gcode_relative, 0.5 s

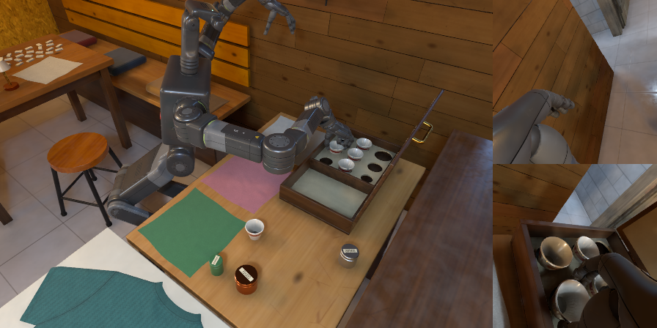R 603 -131 57, 0 0 -100, 100 5 0, 49, tips 14 15 124, 24 79 125, 6 78 125, -10 41 60, -21 40 54. L 420 320 350, 0 0 -100, -100 0 0, 96, tips 15 12 123, 21 -106 124, 4 -106 125, -13 -107 122, -28 -104 102. Base. Camera 210 -1150 899, 2 75 -67, 100 -5 -2

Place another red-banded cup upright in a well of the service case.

T1 G91 G1 X0.0 Y0.0 Z0.0 A0.0 B0.0 C0.0 S55.4
T1 M100 (thumb) 0.4 -8.5 0.7
T1 M100 (index) 0.3 5.6 0.1
T1 M100 (middle) 0.0 7.7 1.2
